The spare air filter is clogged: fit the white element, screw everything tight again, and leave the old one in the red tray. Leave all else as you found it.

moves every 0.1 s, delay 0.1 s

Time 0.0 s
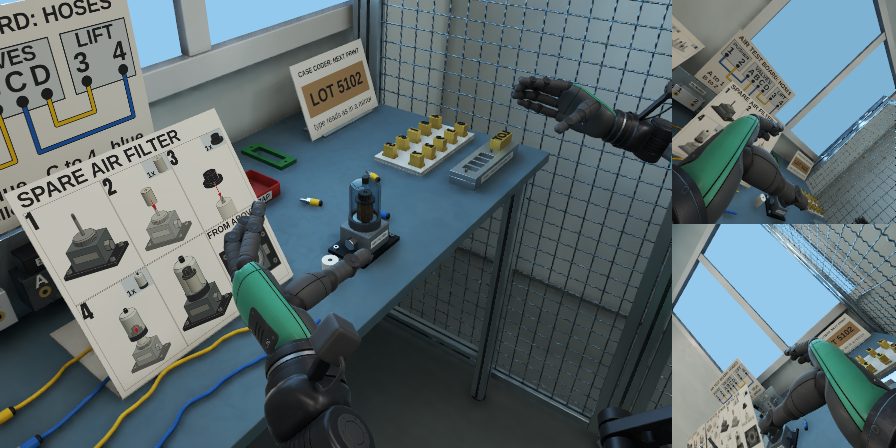C534 R590600491409492458463466587096t515488623i521606624m504606625r487607622l472604602e688630423 L496583372538495592591522464096t515512623i521394624m504394625r487393622l472396602e563639288

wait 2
Li501500500r500511501l500502501
Li502500500m501500500r500542494l502524507
Lm502500500r502564467l506554496
Lr503552448l507562468
Li501500500r502525456l504539454
Ll502512462
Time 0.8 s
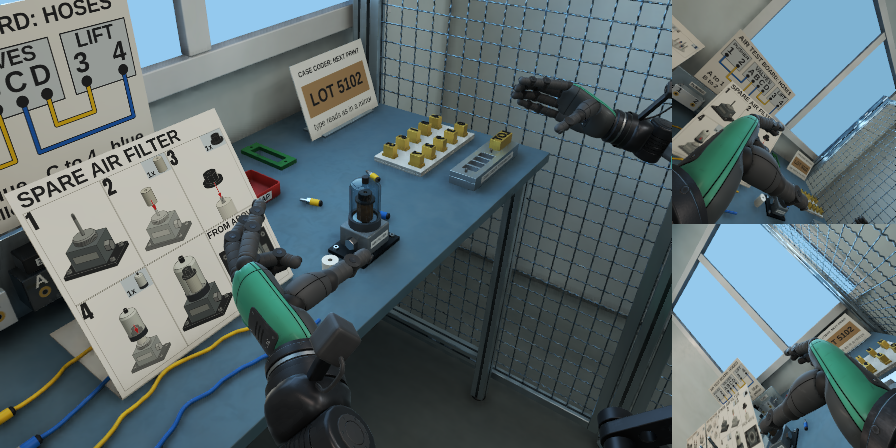C534 R590600491409492458463466587096t515488623i521606624m504606625r487607622l472604602e688630423 L496583372538495592591522464096t515512623i523394624m506394625r490460582l478458587e563639288

Lr500500495
Lr500499495l501499494
Ll500500498
Ri501500500r500489501l500498501
Ri502500500m501500500r500458494l502476507
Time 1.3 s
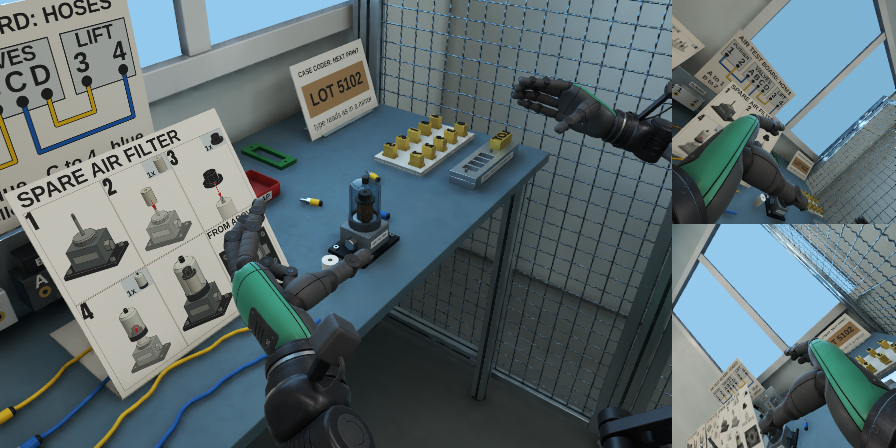C534 R590600491409492458463466587096t515488623i521606624m504606625r487606622l472604602e688630423 L496583372538495592591522464096t515512623i524395624m506394625r490460567l479461560e563639288

Rm502500500r502436467l506446496
Rr503448447l507438468
Ri501500500r502475456l504461454
Rl502488462
hold
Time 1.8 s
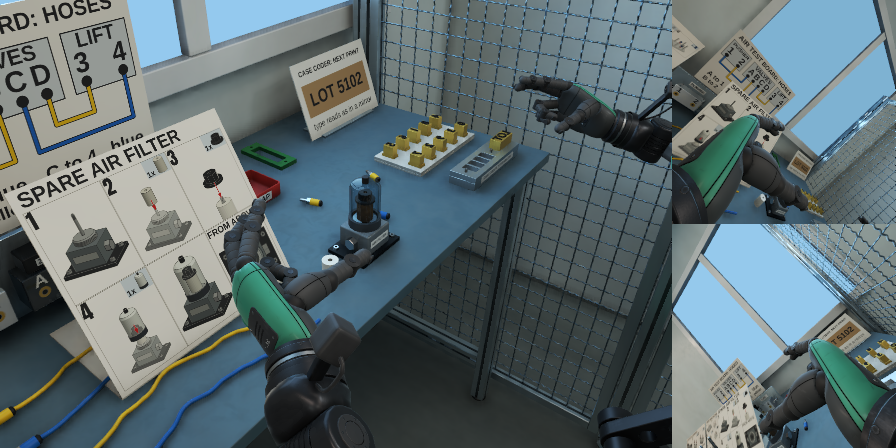C534 R590600491409492458463466587096t515488623i523605624m506606625r490539572l478538570e688630423 L496583372538495592591522464096t515512623i524395624m506394625r490460567l478461560e563639288

Rr500501495l501501494
Rl500500498 L500499500
L501495500502501498500
L502489500504502496500e497497499
L503482501507504493500e496495497
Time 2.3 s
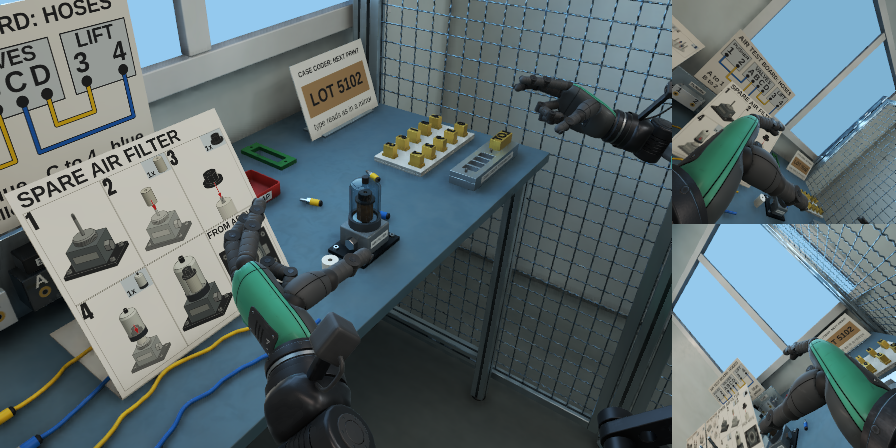C534 R590600491409492459463466587096t515488623i524605624m506606625r490540567l478539560e688630423 L496581372539492592591521464096t515512623i524395624m506394625r490460567l478461560e562639288

L503476501510505490500e494493495
L503470500513507486500e493492495
L503464498515509482500e491491494
L502460496517511478500e490489494
L500458494519513475500e489487493
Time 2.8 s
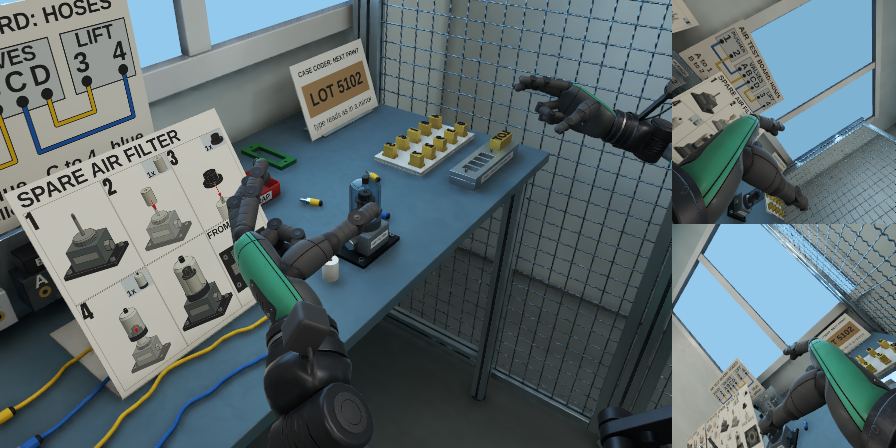C534 R590600491409492458463466587096t515488623i524605624m506606625r490540566l478539560e688631423 L498566371544465583589508456096t515512623i524395624m506394625r490460567l478461560e558634285

L497457493520515471500e489484492
L493457491520517466500e489483491
L488459489520518463500e488481490
L483464489521520459500e489480489
L476470489521521456500e489478488
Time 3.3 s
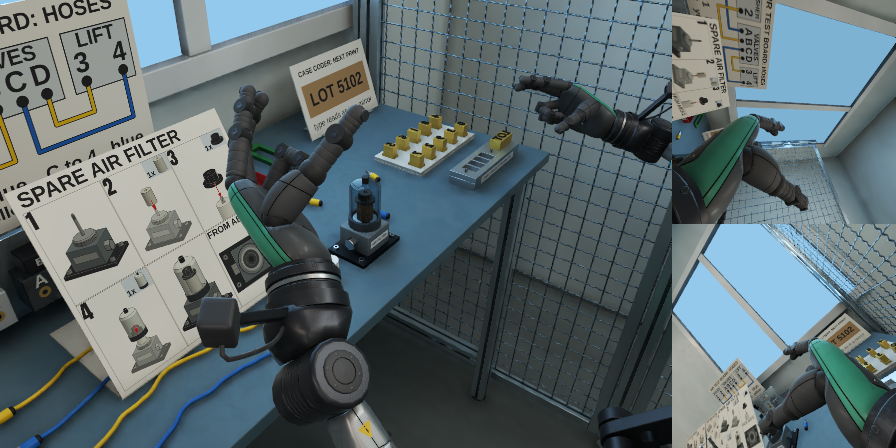C534 R590600491409492458463466587096t515488623i524605624m506606625r490540566l478539560e688630423 L495545366533423554573485434096t515512623i524395624m506394625r490460567l478461560e553627282

L471477490521522453500e490476487
L466486491520522450500
L463495492520521447500
L461505491520519446500
L460514489520516445500
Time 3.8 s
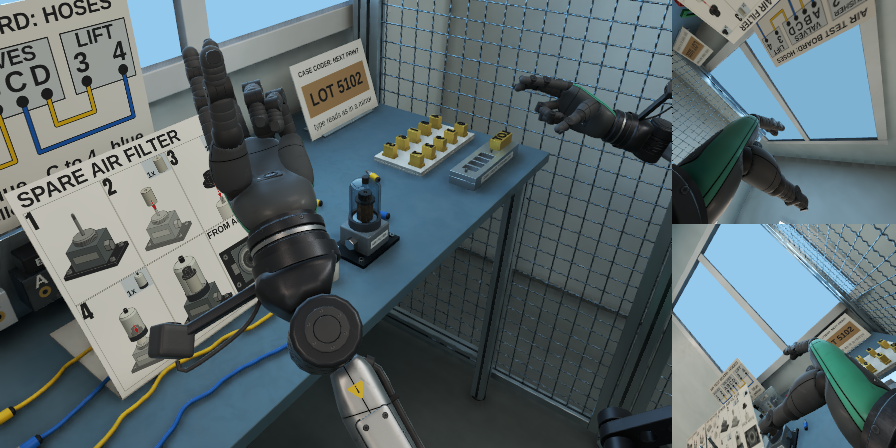C534 R590600491409492458463466587096t515488623i524605624m506606625r490540566l478539560e688630423 L475535360462409517516475404096t515512623i524395624m506394625r490460567l478461560e548613274

L461522485519513445500
L464528481519509445500e501469479
L470532476519506446500e504471480
L478535473520503447500e506472480
L486536470520499449500e508473480
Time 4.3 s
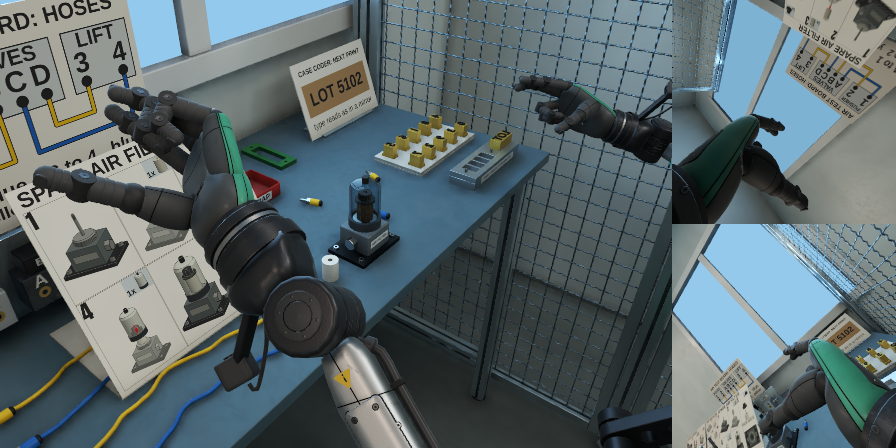C534 R590600491409492459463466587096t515488623i524605624m506606625r490540566l478539560e688630423 L456549352406465507490506401096t515512623i524395624m506394625r490460567l478461560e548601266

L494537470520497450500e510476481
L501534471519496453500e511477482
L508531472519495456500e512480483
L513528474518494459500e512484485
L517522476517493463500e512486487
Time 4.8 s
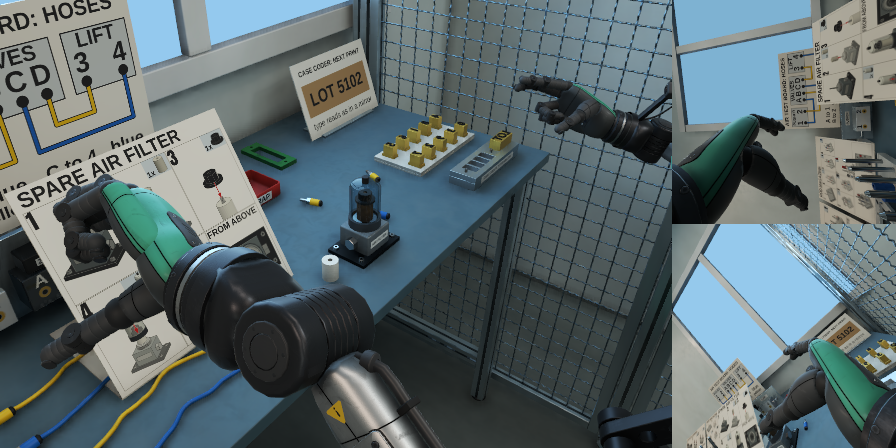C534 R590600491409492458463466587096t515488623i524605624m506606625r490540566l478539560e688631423 L455572335414551505520542411096t515512623i524395624m506394625r490460567l478461560e555588255

L519518479515493467500e511488489
L519514482513494471500e511490490
L518512486511495475500e509492492
L516508488509496479500e507493494
R500500500 L513506491507496483500e506496495
